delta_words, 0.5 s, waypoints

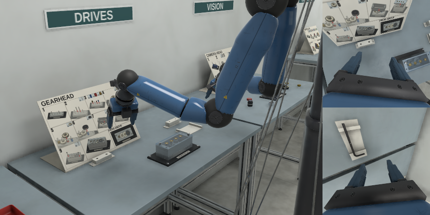R 279 582 1771, -23 87 44, -71 -46 53, 60. L -160 483 1204, -20 87 46, 92 0 39, 80. Base. Camera 677, 0 33 94, 100 1 0

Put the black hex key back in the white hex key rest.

done
